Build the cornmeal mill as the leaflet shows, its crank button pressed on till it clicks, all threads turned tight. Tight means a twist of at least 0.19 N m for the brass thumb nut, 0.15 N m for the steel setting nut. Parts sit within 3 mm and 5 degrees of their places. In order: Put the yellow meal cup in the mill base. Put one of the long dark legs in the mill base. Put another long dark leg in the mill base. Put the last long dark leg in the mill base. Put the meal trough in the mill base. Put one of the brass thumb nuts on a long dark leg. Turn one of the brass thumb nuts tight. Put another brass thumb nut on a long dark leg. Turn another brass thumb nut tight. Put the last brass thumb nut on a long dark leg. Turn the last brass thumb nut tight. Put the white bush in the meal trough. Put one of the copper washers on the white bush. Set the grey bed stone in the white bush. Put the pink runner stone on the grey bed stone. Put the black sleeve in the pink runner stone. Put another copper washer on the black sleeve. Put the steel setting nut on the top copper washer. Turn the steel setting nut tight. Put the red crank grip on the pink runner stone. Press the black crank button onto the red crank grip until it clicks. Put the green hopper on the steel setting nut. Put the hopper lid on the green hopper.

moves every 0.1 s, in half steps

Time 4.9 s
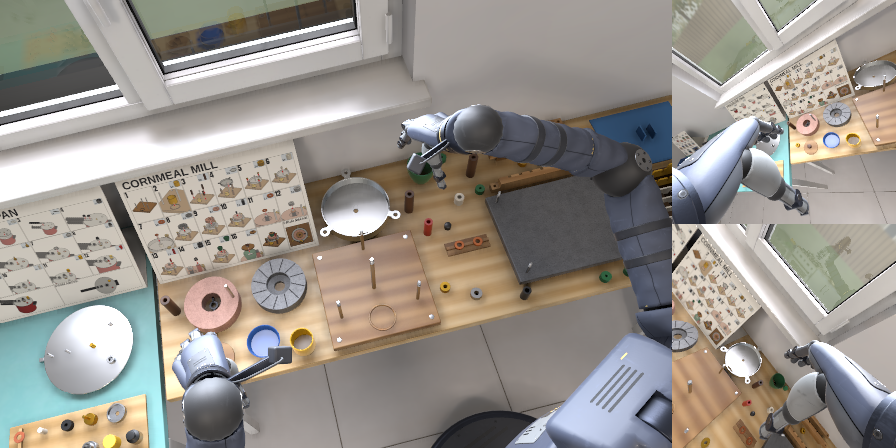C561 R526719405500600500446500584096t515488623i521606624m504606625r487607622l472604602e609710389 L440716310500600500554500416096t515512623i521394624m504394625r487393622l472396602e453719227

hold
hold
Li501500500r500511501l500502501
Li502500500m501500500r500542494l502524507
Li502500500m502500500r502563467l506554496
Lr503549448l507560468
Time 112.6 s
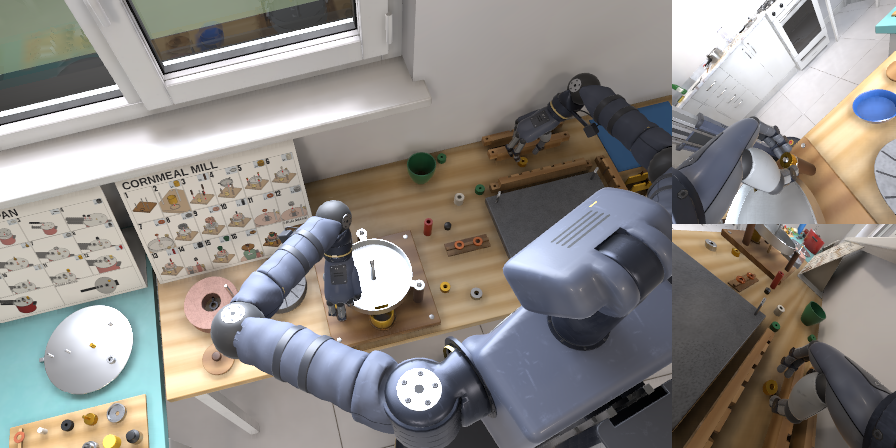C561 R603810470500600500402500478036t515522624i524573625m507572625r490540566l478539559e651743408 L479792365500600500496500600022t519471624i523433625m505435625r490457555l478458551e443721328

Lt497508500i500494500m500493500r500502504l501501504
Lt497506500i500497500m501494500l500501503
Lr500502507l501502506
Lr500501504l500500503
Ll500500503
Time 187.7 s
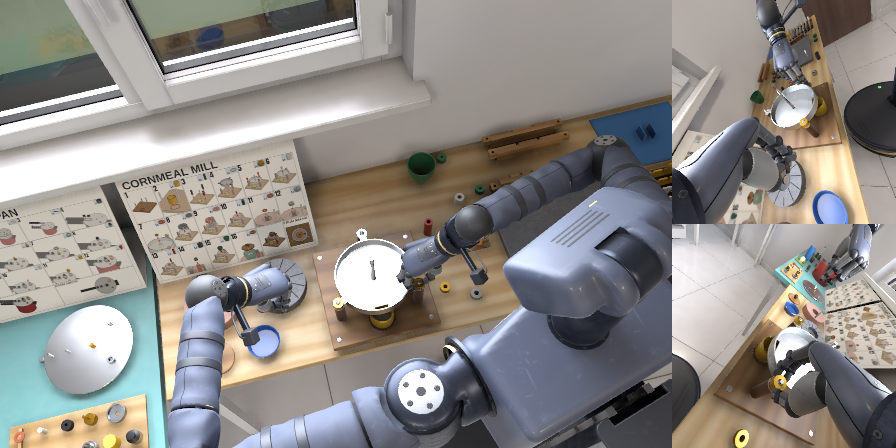C561 R525792376499600500401499483015t516532624i527562625m509562625r490540561l479540554e620743417 L451770356500600500421500439000t515458619i525450626m505451625r490457555l478458550e437707267

R502500494498544499500m496479489r500500497l500500498 Lr500501502l501501502
R504500495500550500500 Lt500497499i499503499m500502499r500502504l501502503
R504500495500552500500t508538480m495477488r500501498l500501498 Lt503479492i496510496m500510494l501501503
R501500496500552497500 Lt505466482i494516491m499517489r500500501
R501500498500552497500e470534476 Lt505472485i495513492m500513491r500499498l500499499
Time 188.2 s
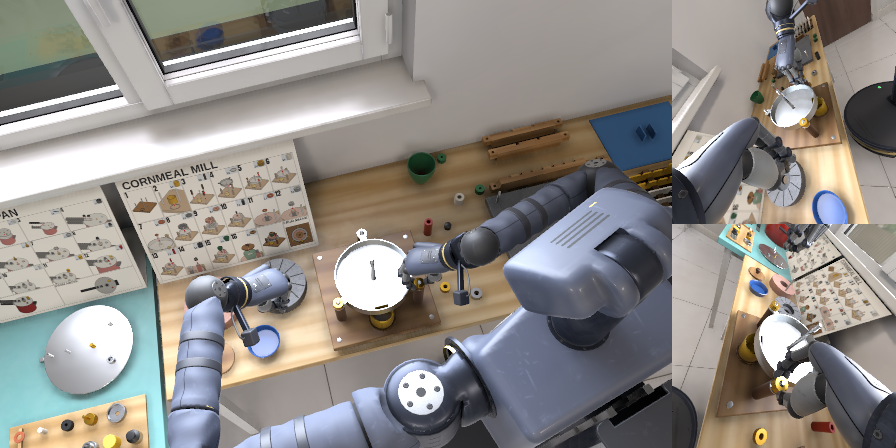C561 R525792375500600500404500529013t507533623i527559624m512564626r491541557l479541552e618754410 L451770356500600500421500439000t515454619i523453624m505454623r490458558l479459553e437707267

R503500500500552500500t516537481m493475487r499501499l500501499 Lt503483491i497509495m500508495l500499498
R503500500500552500500 Lt501492495i500507497m499505497r499499498
R503500500500548497500t521537480i494485493m493474486r499501499 Lt498499499i500503500m497500500r499499498l500499498
R503500500500540497500t523537480r500501499 Lt497508502i500497502m498496503r500499498
R504498495501528498500t523536480i494482492m496476487r500502499 Lt498510503i500496502m500495503
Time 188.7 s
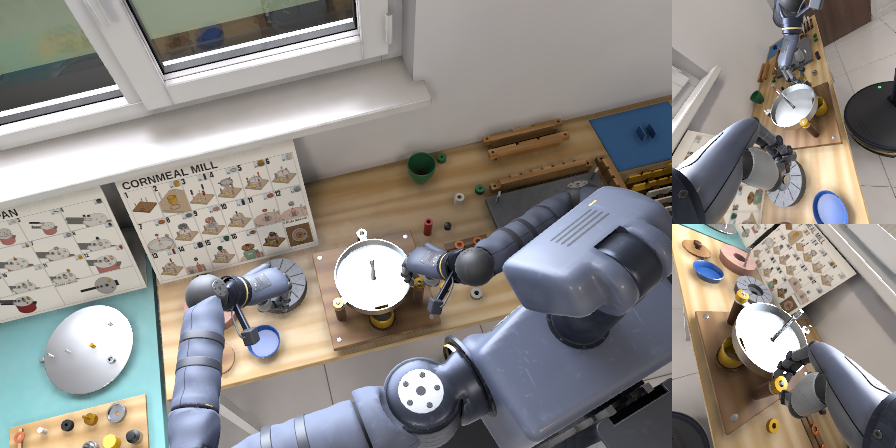C561 R525793375500600500424500565010t506536622i526561625m507560625r490542556l478542551e611763403 L451770356500600500421500439000t515457619i526450626m505452624r490457555l478457550e437707267

R502498494 Lr500501502l501501502
Rt522535480i494477490m498483490 Lt500499499i499503499m500502499r500502504l501502503
R495498486497500500500i493476489m499489493 Lt502480491i496511495m499511493l501502503
Ri495473488m500496498 Lt505467482i494518490m498517488r500500501l500500501
Rt508533483i497478492m500496499 Lt504474486i495514493m501513492r500499498l500499499
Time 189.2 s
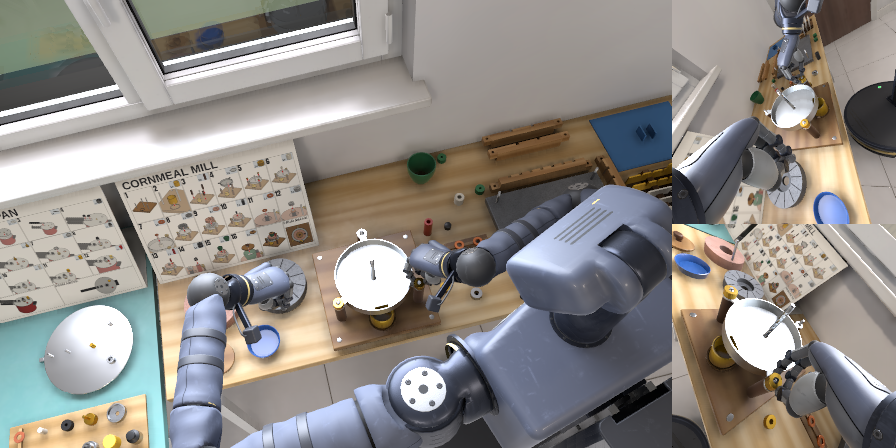C561 R527793377500600501428499569003t513537622i527563625m506547619r490543556l478542551e610764402 L451769357500600500420500439000t515452617i522452624m504455622r490458558l478459553e437707267

Rt502518493i494488496m500498499 L507500497t503482490i497509495m501509494r500499499
Rt500499500i499500500m500500499 L526496504501498498500t500500498i502497500m499494500r500500502l500500502
Rt502497501i500501500m499501499 L553492519500494500500t498522504i503483503m500479504r500502507l501502506
Rt503496501i500502500m500503500 L581488532500492500500t497530505i502479503m500477504r500501504l500501504
R492492484t502496500i500503499m500504500 L596488535500490500500t497526505i502481501m500478503e488496533
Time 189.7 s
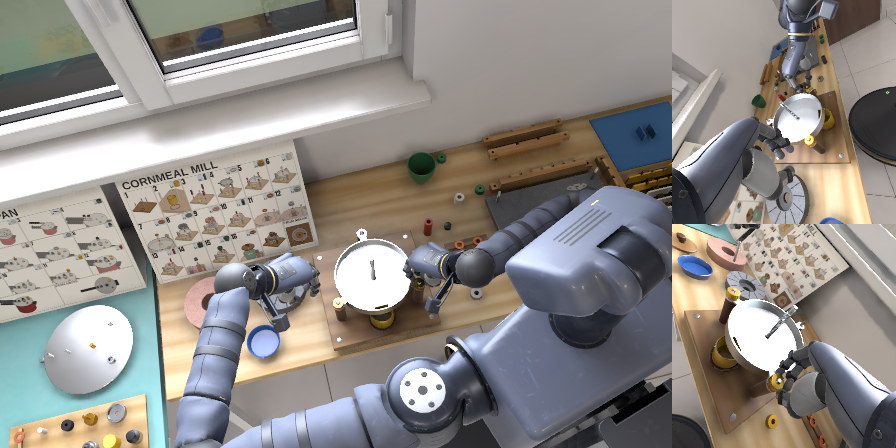C561 R526793376500600501427500569008t510534622i524566626m506548618r490543556l478542551e610764402 L466768362500600499423499436027t514475622i526433628m506434626r490459563l478460557e436708270

R492480487t503491501i500508500m501515504r500499502l500499501 L597488533503486500500t499511502i500489500r500500502l500500502
R495462496500494500500t504489501i500509499m501523506r500498505l501497503e487484515 L597490533503484500500t501503501i499495499m500495500
R501446513500490500500t503492502i499506500m501526507r500499504l500498505e497470528 L598494532501482498500t501500501i498499499m500499500
R519456546500488500500i500499500m500512503r500497504l500499503e537462537 L600500536501480498500t501499501r500500502
R537476579500482500500i500496500m500501501r500498504l500500502 L604502537500478500500m501501500l500501501
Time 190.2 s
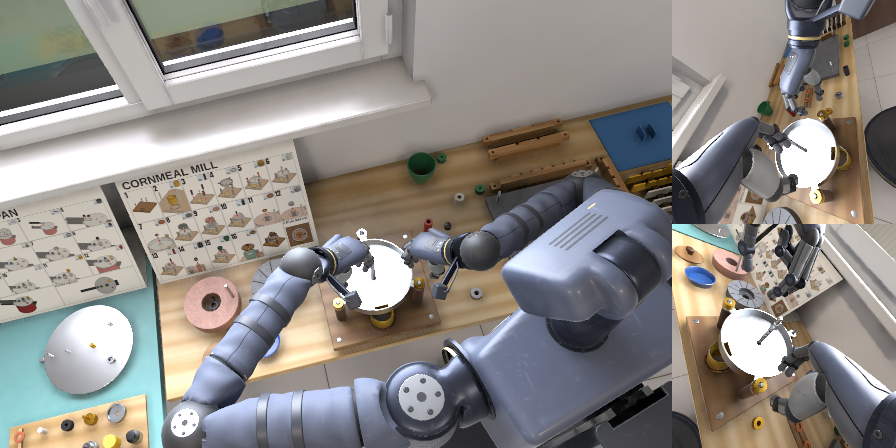C561 R528783381500600501422500562036t515523624i524574625m506574625r490540561l478539555e611758407 L492766371500600500435500424039t514480624i524426626m505426626r490459565l478460559e434707285

R548494597500478500500t500499500i500497500m500498500l501500502 L607508536500476500500i500501500r500501501
R550510598499478502500r500500502 L604514534500474500500
R546522596499478502500t500499500r500500502l501500502 L598522529500470500500t501499501i499501499m500501499
R543528593500476500500l500500502 L594530527501468498500l501500500e530542618
R542534592500476500500 L591540524501466498500e544558616
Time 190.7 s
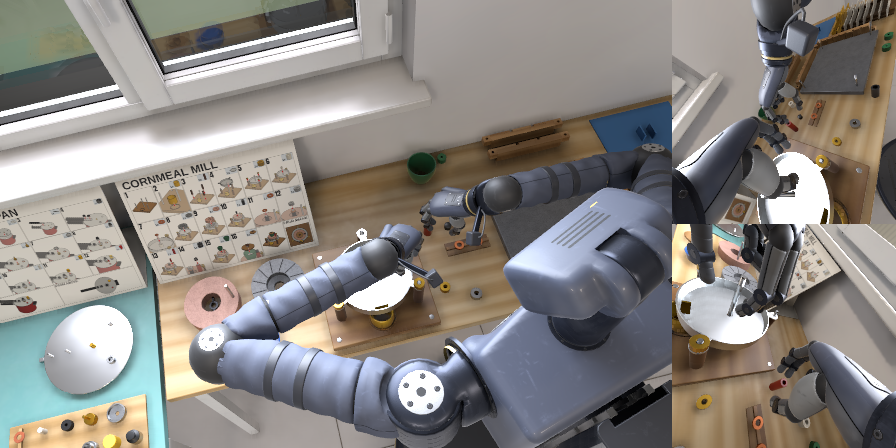C561 R541787408500600500410500544035t515522624i524572625m506572625r490540565l479539558e640745412 L520772379500600499457499410037t515479625i523428625m506428625r490460566l479461560e437715316

R542540592500478500500r500501501l500500502 L588552522500464500500e558572611
R543544591499478502500 L579562518503462500500e568582594
R541546589499478502500 L565572513503462500500
R541548587500478500500 L550580507500462500500
R538552584502476501500 L538582503500462500500
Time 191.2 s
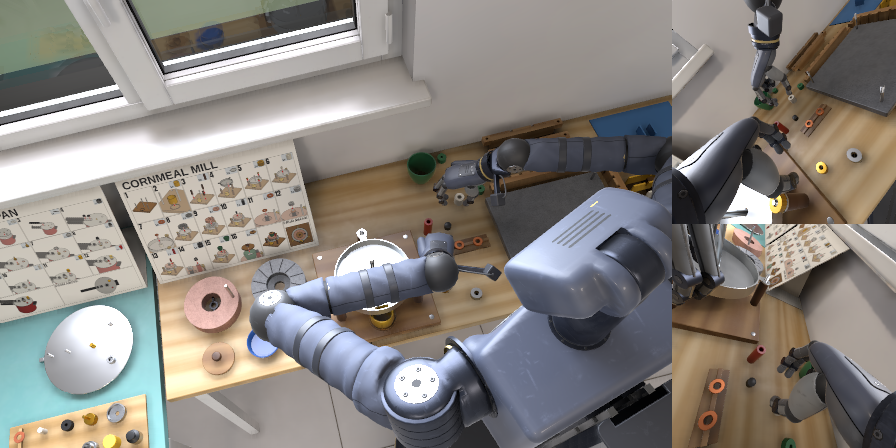C561 R552800432500600499403500524035t515522624i524572625m506572625r490540566l479539560e652737411 L538791383500600499491500400036t515479625i523428625m506428625r490460566l479461559e455737338

R533550574502480501500 L526584499502462501500e556576511
R527540554502484501500 L518582496502464501500e552566500
R516524532500490500500 L510572493500468500500e542556493
R506510512501496498500 L505554494500474500500
L501532496500484500500
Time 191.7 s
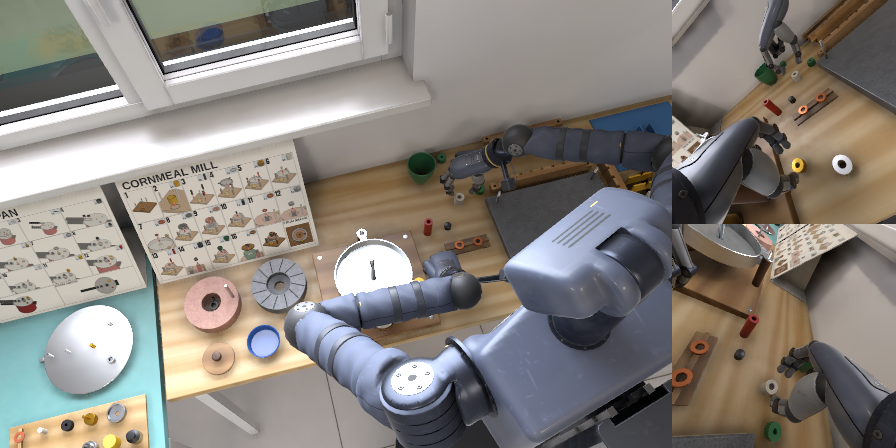C561 R557808443500600500401500514035t515522624i524572625m506572625r490540566l479539560e651737411 L542810382500600500520500402036t515479625i523428625m506428625r490460566l479461559e468754338

L500514497
R500500500
hold
hold
L499508502
L499518502
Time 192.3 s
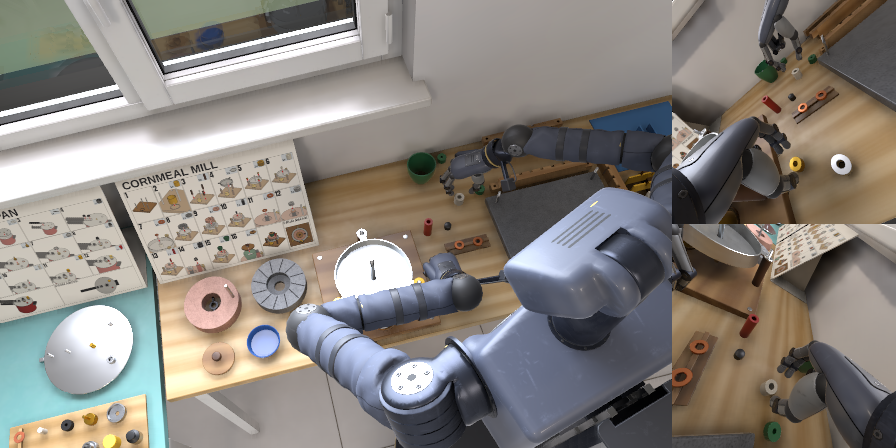C561 R557808443500600500401500514035t515522624i524572625m506572625r490540566l479539560e651737411 L542811382500600500521500402036t515479625i523428625m506428625r490460566l479461559e469755338

L500528500
L500534500502500501500
L500528500
L500518500
hold
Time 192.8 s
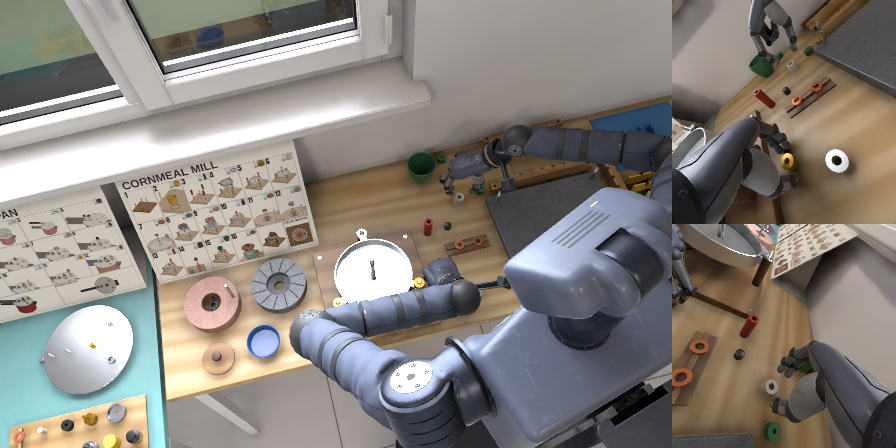C561 R557808443500600500401500514035t515522624i524572625m506572625r490540566l479539560e651737411 L542818382500600500521500402036t515479625i523428625m506428625r490460566l479461559e470758336

hold
Lt500495500i500504500m500504500
Lt500494500i500510500m500505500
Lt500494500i500504500
Lt500495500i500505500m500505500
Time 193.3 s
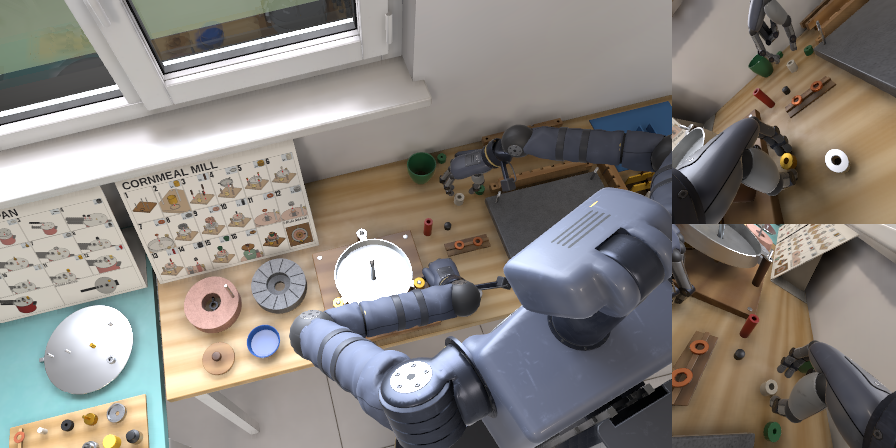C561 R557808443500600500401500514035t515522624i524572625m506572625r490540566l479539560e651737411 L542819382500600500521500402025t515474625i523435625m506433625r490460566l479461559e470758336

Lt500495500i500503500m500505500
Lt500496499i500502500m500501500
Lt501484495i499507498m500506498r500499498l500499498
Lt502474490i498512496m499511495r500500497l500500497
Li498513496r500500497
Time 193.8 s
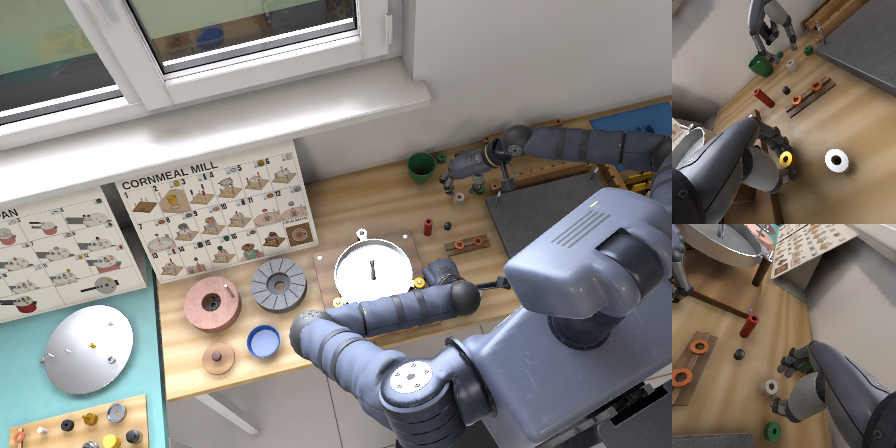C561 R557808443500600500401500514035t515522624i524572625m506572625r490540566l479539560e651737411 L542819382500600500521500402017t515468624i523436625m506436625r490460564l479461558e470758336

Lt502478492i498514496m500512495r500500497l501500498
Lr500500497l501499498
Lt502480493i499513496m500511496r500500497l501499498
Lt502482494i499510497m499508497r500500497l500500498
L500498500t501487496i499508497m500506497l500500498
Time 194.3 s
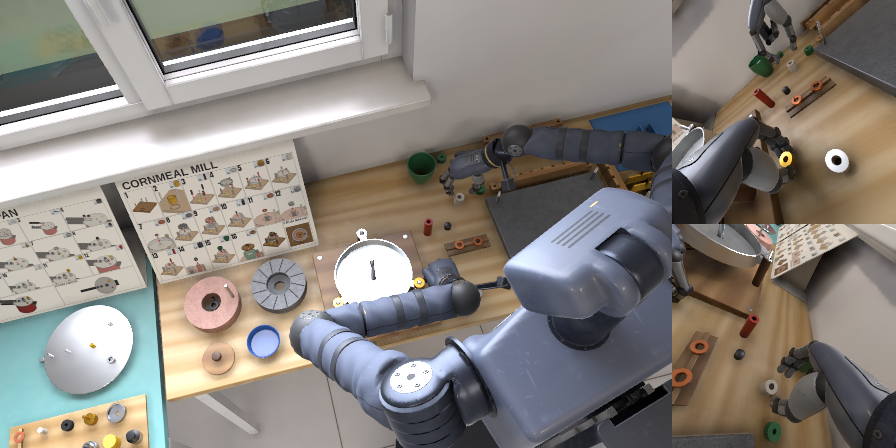C561 R557808443500600500401500514035t515522624i524572625m506572625r490540566l479539560e651737411 L542819382500600500521500402016t515468624i524437626m506437625r491460560l479460554e470758336

L500486500t501489497i498506498m500505498r500499497l500500498e497490508
L500470500t501491497m500504498l500499498e495486511
L498450499500498500500i499506498m500505498e493482512
L497432500500496500500t502489497r499499499e494480515
L495412504500494500500t502484495i499509497m500507497l500499499e495474521
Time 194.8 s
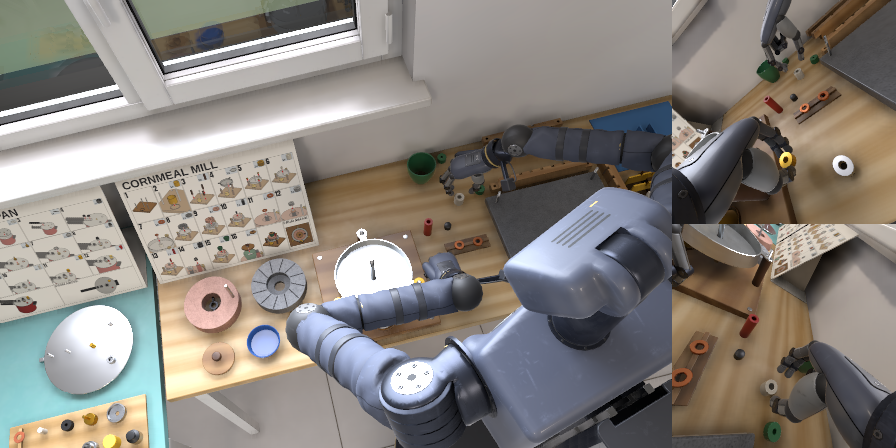C561 R557808443500600500401500514035t515522624i524572625m506572625r490540566l479539560e651737411 L541808382500600501523501403018t515469624i524437625m506437625r490459557l479459552e468754338

L492400504498492499500t502479493i498511496m499509496r499499499e495470524
L487396508500490500500t502479493r500498499e497466528
L483396510499488502500m500509497e498464530
L476398512499486502500t503479493e497462528
L470400518500484500500e490444530
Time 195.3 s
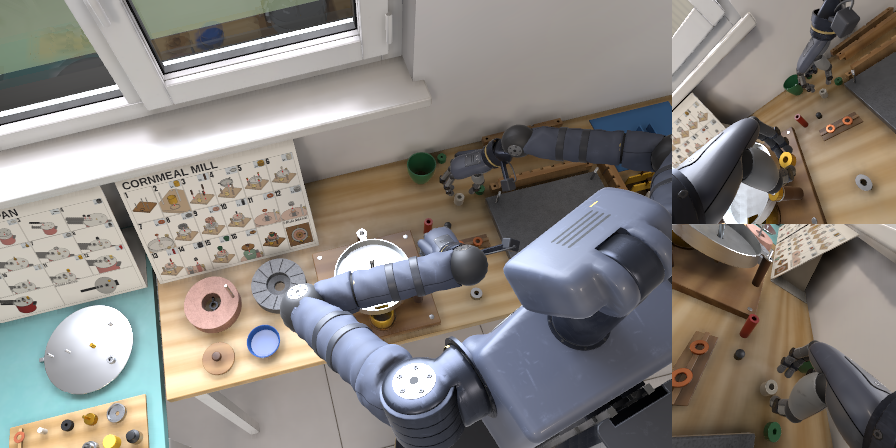C561 R557808443500600500401500514035t515522624i524572625m506572625r490540566l479539560e651737411 L537780385500600500533500405017t515468624i524437625m506437625r490457556l478458551e467745345

L461406523500482500500e478414534
L450412528499482502500t502481494i498510497e466388527
L439422532499480502500t502483495m499508497e456378510
L430434538500478500500t502484495i499509497m499507497e453382490
L418456544500476500500t502485495e454396474
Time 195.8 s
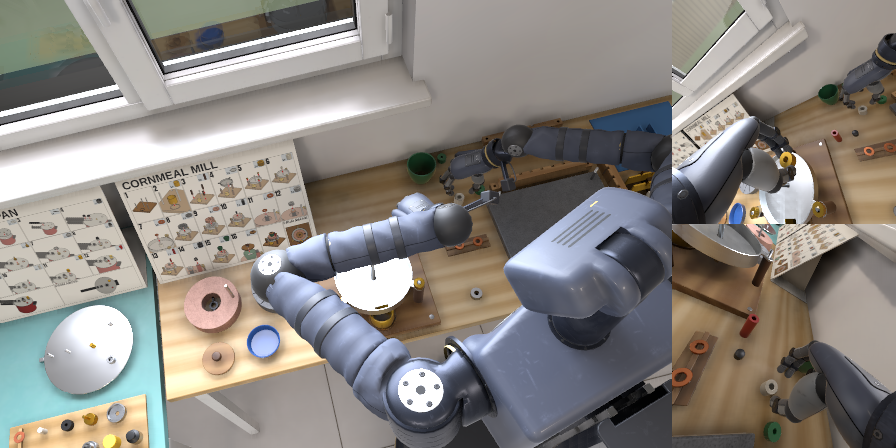C561 R557808443500600500401500514035t515522624i524572625m506572625r490540566l479539560e651737411 L523758393500600500549501413017t515469624i523437625m506437625r490457556l478458551e457717349

L413478548500474500500t501486496i499508498m500506498e464428469
L413508548500472500500e471474469
L417538546500470500500
L427564539500468500500t501487497
L442578532500466500500t501489497i499507498m500505498
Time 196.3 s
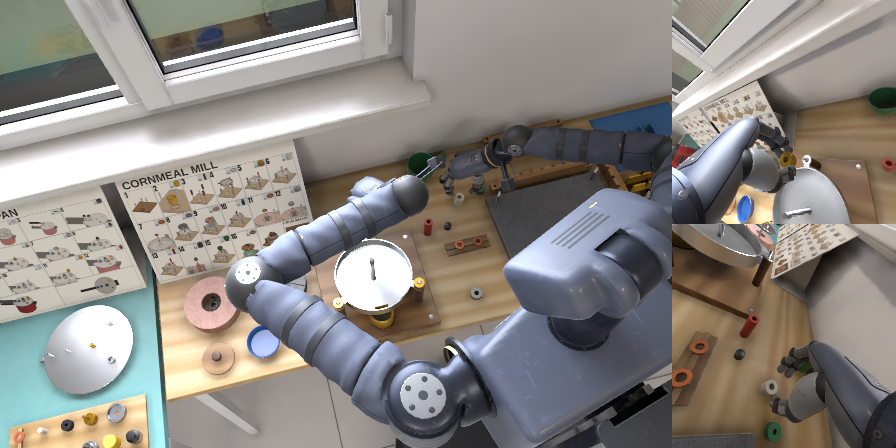C561 R557808443500600500401500514035t515522624i524572625m506572625r490540566l479539560e651737412 L500763406500600500571500430017t515469624i524437625m506437625r490457556l478458551e451711343

L459590522502466501500t501490497i499506498m500504498
L474592516502466501500t501492498i499505499m500503499e519550511
L487578508502472501500t501493498e521542513
L495556504502480501500t501492498e517532510
L498530499500488500500t501493498i499505498e510514507
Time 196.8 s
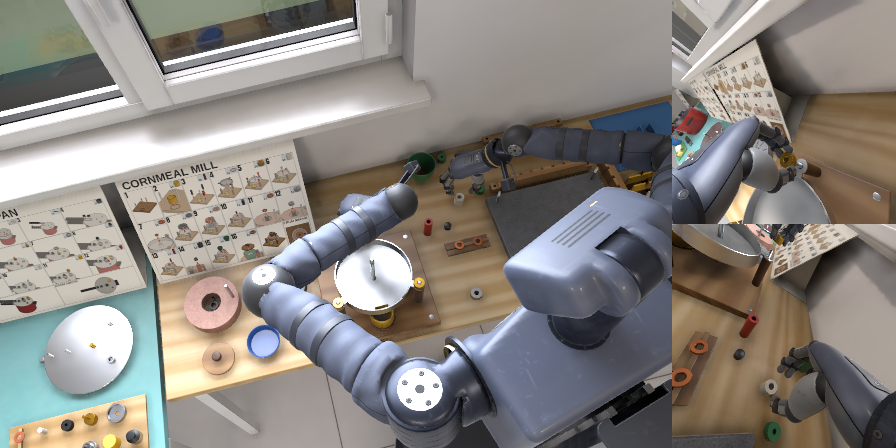C561 R557808443500600500401500514035t515522624i524572625m506572625r490540566l479539560e651737411 L493784409500600500588500452018t515469624i524437626m506437625r490457556l478458551e455723345

Lm500503499e503504502
Lt501494498i499504498m500502499r500500501l500500501
Lt501491498i499505499m500503499
Lt501486496i499508498m500506498
L500504500t502480494i498510497m500508497
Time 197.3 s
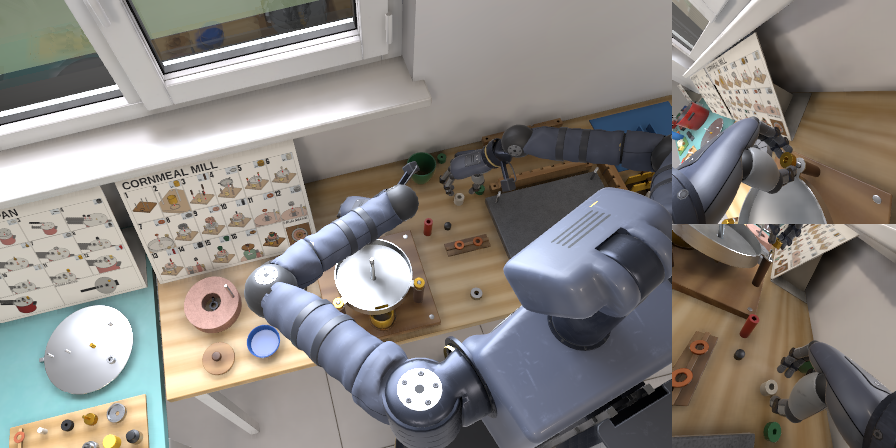C561 R557808443500600500401500514035t515522624i524572625m506572625r490540566l479539560e651737411 L493785409500600500589500454018t515469624i524437625m506437625r490457557l478458552e455724345

L500508500t501482495r500500499l500500499
L501512498t501484495
L501516498t501486496i499509498m500506498
L500520500t501488497i499507498m500505498
L500520500t501490497m500504498
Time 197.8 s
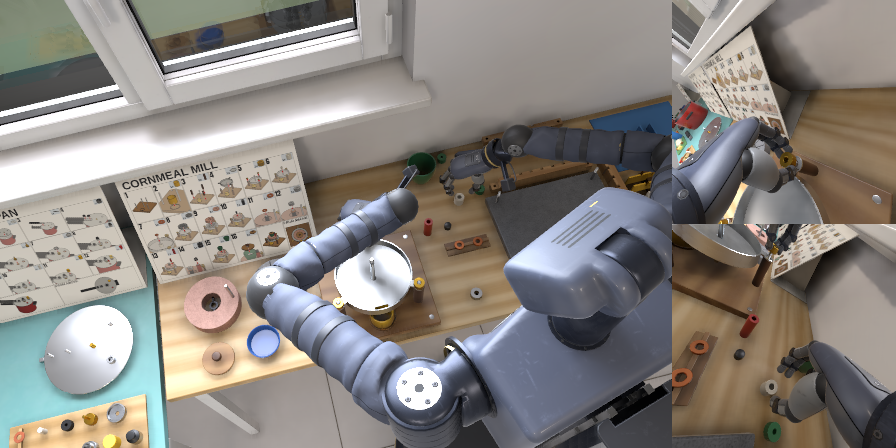C561 R557808443500600500401500514035t515522624i524572625m506572625r490540566l479539560e651737411 L493789409500600500589500454017t515469624i523437626m506437625r490457556l478458551e456726345

L500516500t500492498i499506498m500503499
L500510500t500494498i500504498m501502499
Li500504499r500500501l501500501
Lr500501501
Lt501488497i499506498m500504498
Lt502483495i498509497m499507498
Lr499499499
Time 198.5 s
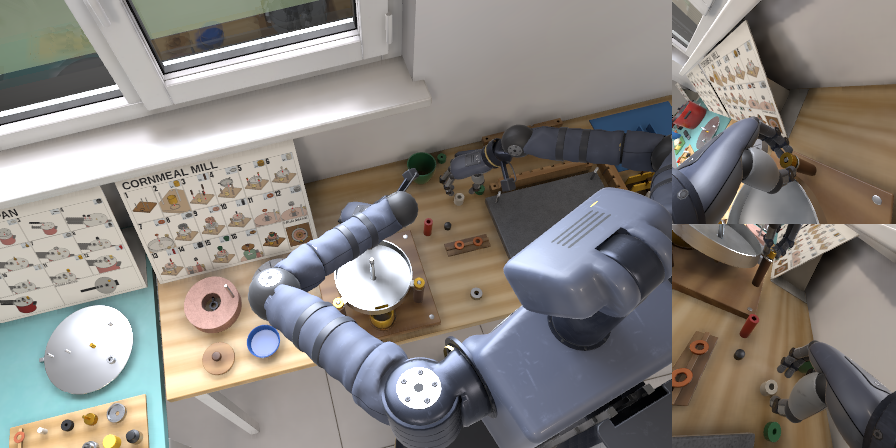C561 R557808443500600500401500514035t515522624i524572625m506572625r490540566l479539560e651737411 L493792409500600500589500454017t515470624i524438625m506437624r490458557l478458552e456727345

Lt502482495e503530490
Lt502483495l500500499e508566476
Lt502484495e515582469
Lt501486496i499508498m500505498e522580469
L500500500502500501500t501488497i499507498e528578471
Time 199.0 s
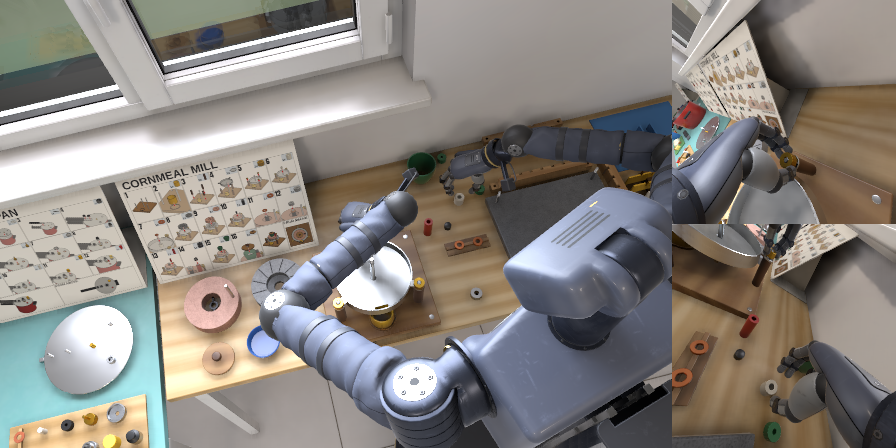C561 R557808443500600500401500514035t515522624i524572625m506572625r490540566l479539560e651737411 L493792409501600500589499453017t515469624i523438625m506437625r490457556l478458551e459743339

Lt501489497i499506498m500504498e534574473
Lt501491498m501503499e542572473
Lt501492498i499505499e548568475
Lm500502499e554564477
Le560562479
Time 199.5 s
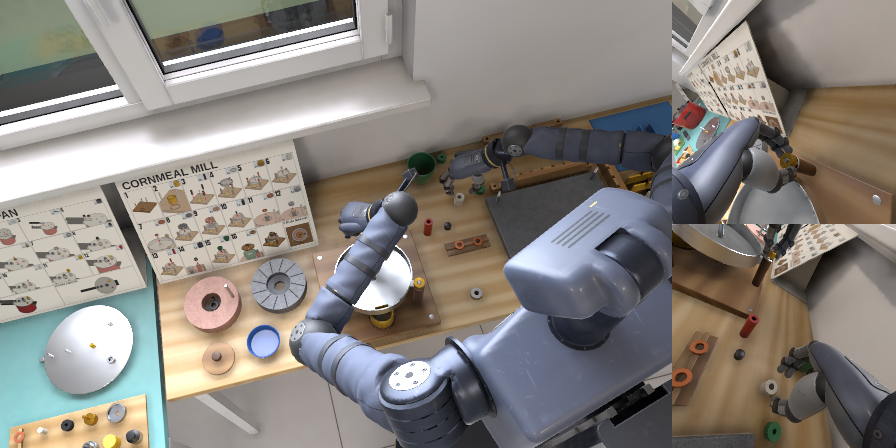C561 R557808443500600500401500514035t515522624i524572625m506572625r490540566l479539560e651737411 L493791409500600500589500453018t515470625i523438625m506437625r490457556l478458551e471762332

Lt501493498i500504498l501500501e566558481
Li500504499r500501501e570552482
Lm500502500r500501502l501501502e576546484
Lt501489497i499505498m500503499e569536486
Lt501487496i499507497m500505498r500499500l500499500
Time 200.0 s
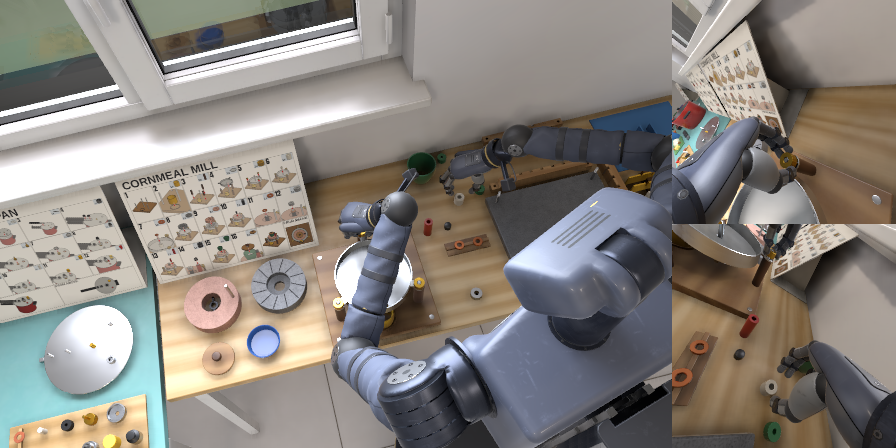C561 R557808443500600500401500514035t515522624i524572625m506572625r490540566l479539560e651737412 L493791409500600500589500453018t515470624i524438625m506437625r490458558l479459553e490775328

L500502500t501488497i499507498r500499498l500499499
Lt501487497i498508498m500506498
Lt502483495i498509497m500507497l500500499
Li498509497m500506498
L498500499500516500500t503473489i498514495m500511495
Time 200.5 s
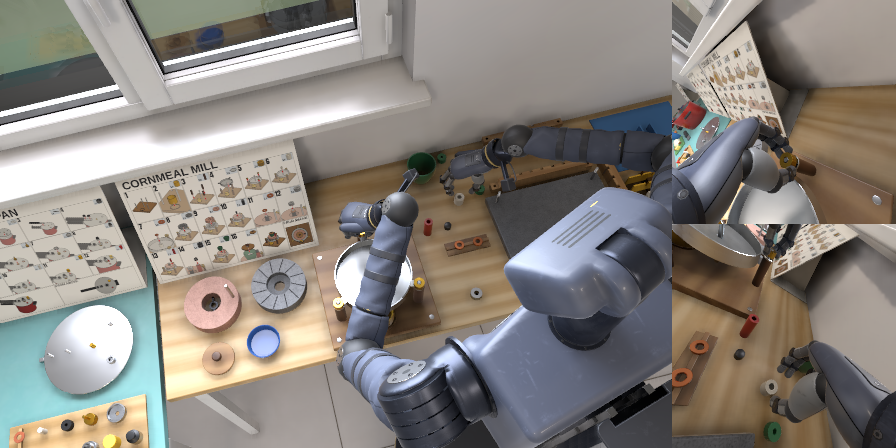C561 R557808443500600500401500514035t515522624i524572625m506572625r490540566l479539560e651737411 L493792409500600500588500452017t515469624i523438625m506437625r490457556l478458551e491776327

L498500499500540500500t504465484i497518493m499515493
L498500499500566500500t504464484i497519493m499516493
L498500499500586500500
L498500499500598500500m500515493
L498500499500602500500t503468486i497517493m500514494
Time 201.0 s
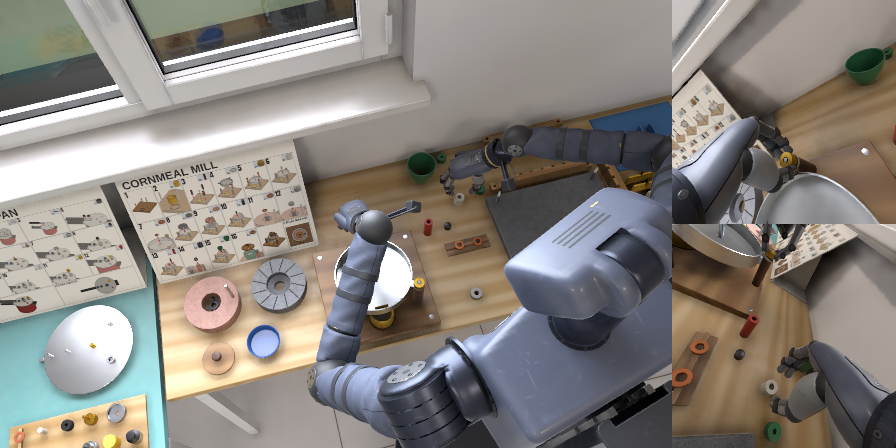C561 R557808443500600500401500514035t515522624i524572625m506572625r490540566l479539560e651737411 L493792409499600500534500406015t516468624i523438625m505438625r490457556l478458551e477773317

L500500500500602500500t502471488i498515494m500512495
L500500500501600498500t502474490i498514495m501510495
L498500499500600497500t501476491i498513495m501509496
L500500500500602497500t501478492i498512496
L500500500501602498500
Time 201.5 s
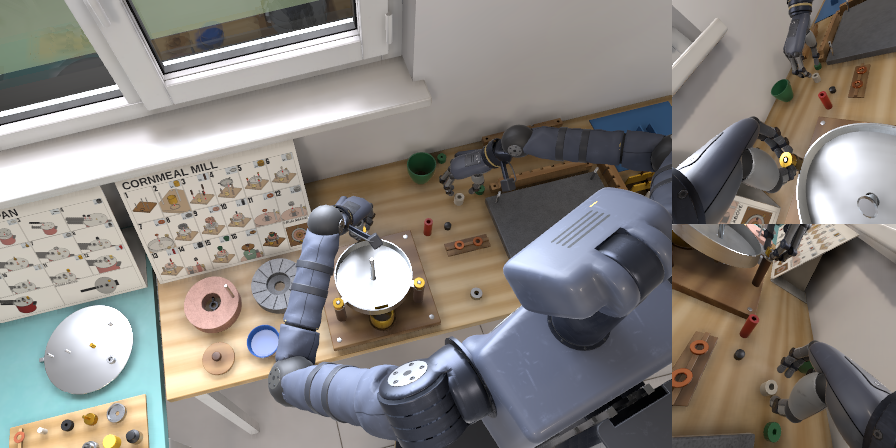C561 R557808443500600500401500514035t515522624i524572625m506572625r490540566l479539560e651737411 L493792409499600500443499418016t516469624i524438625m506437625r490457556l478458551e460761315

L500500500501600498500
L500500500498600499500
L500500500498602499500t502476491i497513495
L500500500500602500500
L501500498500600500500t502475490i498514495m499511495
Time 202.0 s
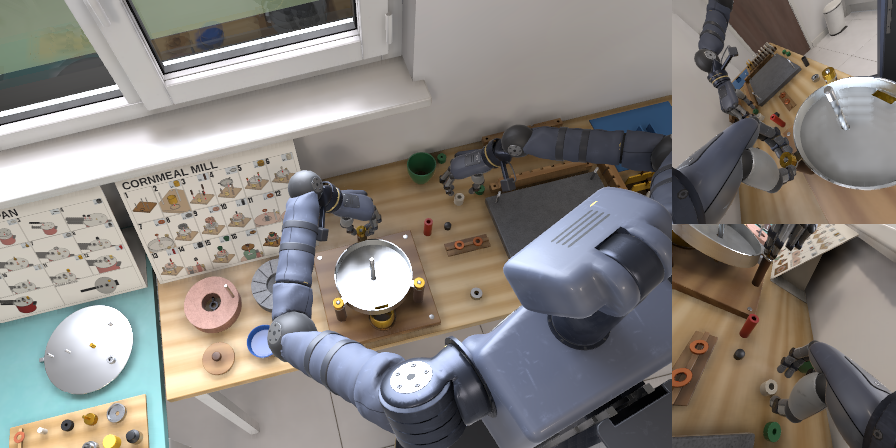C561 R557808443500600500401500514035t515522624i524572625m506572625r490540566l479539560e651737411 L493792409500600500400500498016t515468624i523438625m506437625r490457556l478458551e461751333

L501500498500600500500t502474490i498515495m499512495
L500500500500600500500t502473489
L503500500500590500500t503472489m500512495e535448570
L503500500500574500500t503474490e522442555
L501500498500548500500t501487496i499507498m500505498
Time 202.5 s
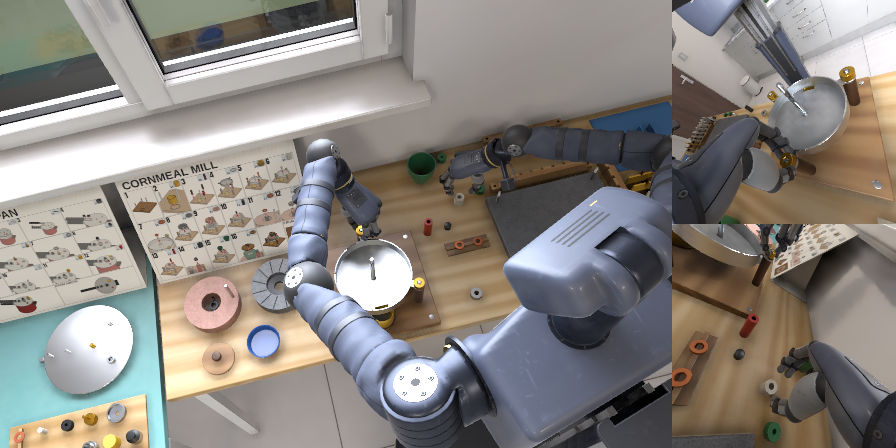C561 R557808443500600500401500514035t515522624i524572625m506572625r490540566l479539560e651737411 L493792409501600500429500571016t515469624i524438625m506438625r490457556l478458551e470738352

L501500498499520502500t499500500i500499500m500499500
Lt499501500i500498500m500498500
L500500500t500502500i500497500m500497500
Lt500502499i500496500m500496500
Lt500507499i500493500m500492500r500501502l500501502
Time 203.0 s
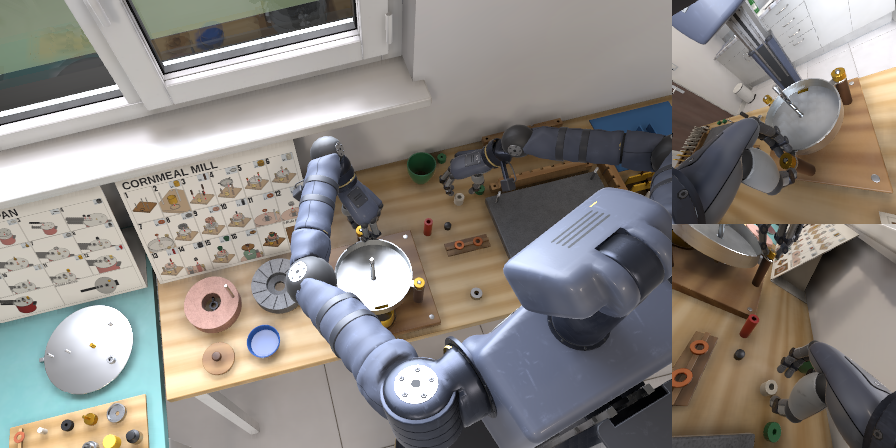C561 R557808443500600500401500514035t515522624i524572625m506572625r490540566l479539560e651737411 L493792409500600499433501574024t515473624i524434625m506434625r490457556l478458551e471736354

Lt500506500i500494500m500494500r500503504l501502503
Lr500502506l501502506
Lt500501500r500501505
Lr500500504
L500500500500484500500l500500502e483488493
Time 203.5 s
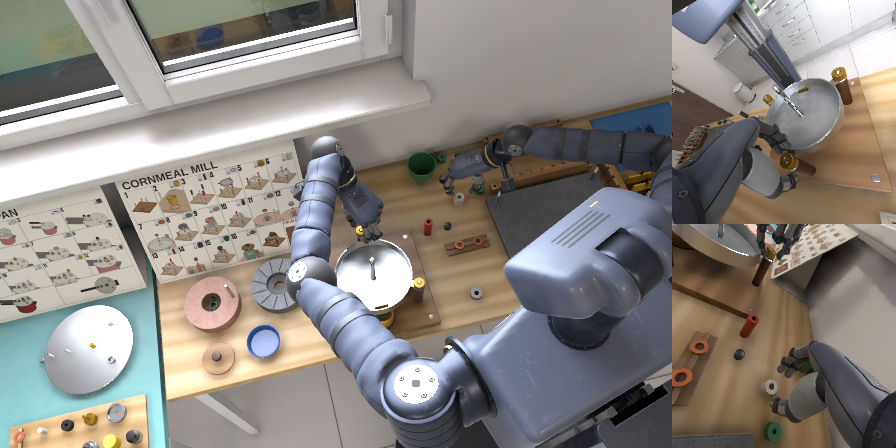C561 R557808443500600500401500514035t515522624i524572625m506572625r490540566l479539560e651737411 L493792409500600500432500573034t515478624i524429625m506429625r490460564l478461557e471736354

L500500500500460500500r500500502
L497500498500434500500r500500502l500500502e452512450
L498502496501412498500
L498498499503400500500l501500501
L498498499500398500500
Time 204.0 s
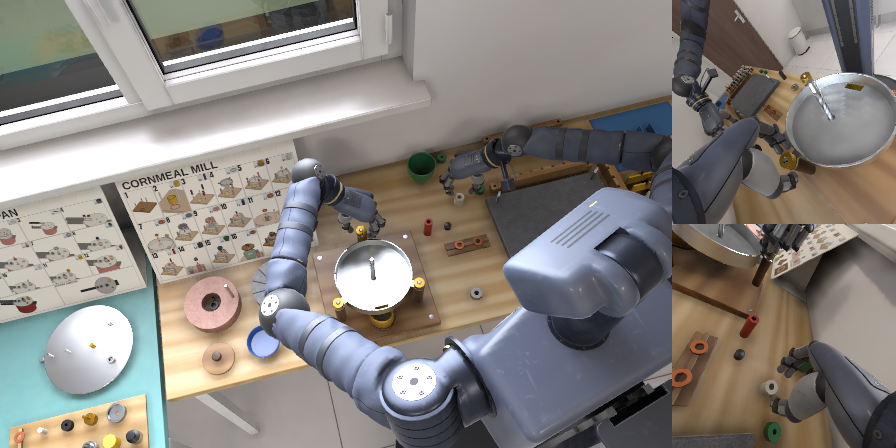C561 R557808443500600500401500514035t515522624i524572625m506572625r490540566l479539560e651737411 L493792409499600500400499508034t515478624i524429625m506429625r490460566l479461560e459740340

L500498497501398498500
L501500498501398498500
L501500498501400498500
L501500498503402500500e482520433
L503498500502404501500e511552444
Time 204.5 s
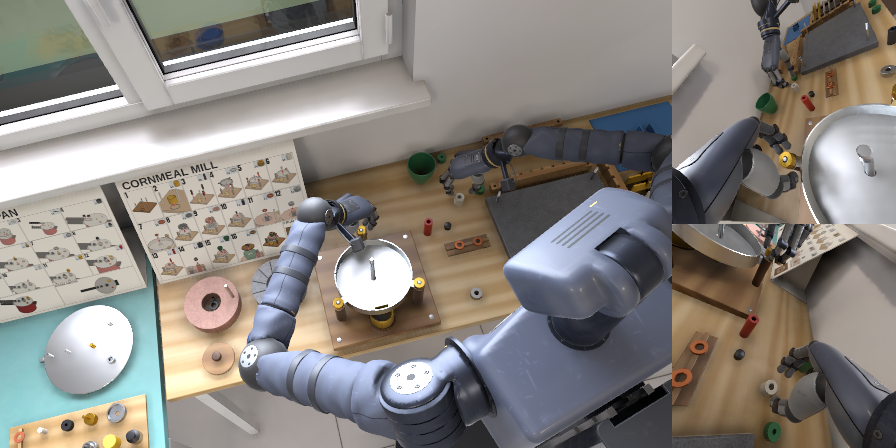C561 R557808443500600500401500514035t515522624i524572625m506572625r490540566l479539560e651737411 L493792409500600500435500424034t515478624i524429625m506429625r490460566l479461560e449746319

L503498500500402500500e535572459
L502500501500398500500
L499500502502398501500
L500500500500398503500
L502500501500398503500
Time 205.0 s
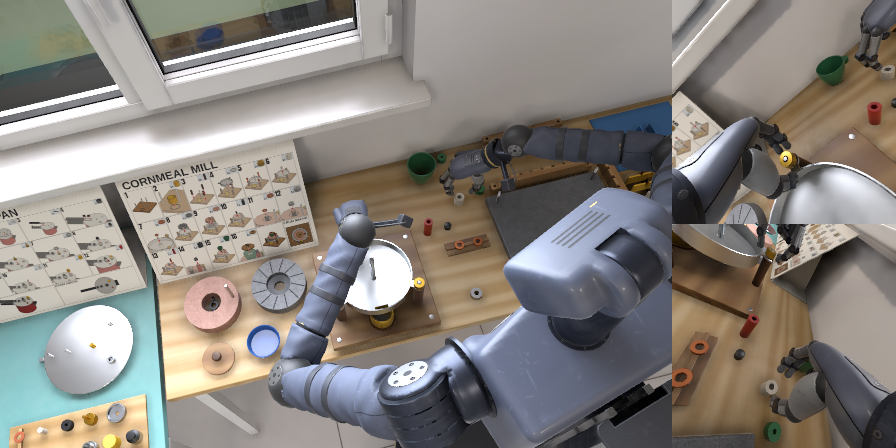C561 R557808443500600500401500514035t515522624i524572625m506572625r490540566l479539560e651737411 L493792409501600500524500403034t515478624i524429625m506429625r490460566l479461560e460762315

L502500501500398503500
L502500501499398502500
L502500501499406502500t500492500i500508500m501507500
L503500500499422502500t500489500i500511500m501511500
L501500498498450503500t500496500i500502500m500501500
